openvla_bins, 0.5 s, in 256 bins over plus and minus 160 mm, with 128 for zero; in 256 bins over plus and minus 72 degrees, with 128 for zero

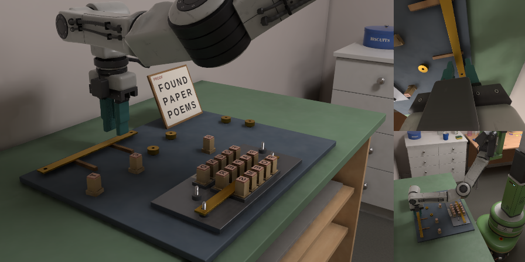R -175 -9 941, 0 93 37, -81 -22 54, 29. Base. Camera 385, 0 -93 -36

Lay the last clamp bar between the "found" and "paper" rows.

130 139 132 128 128 128 78 128 128 128
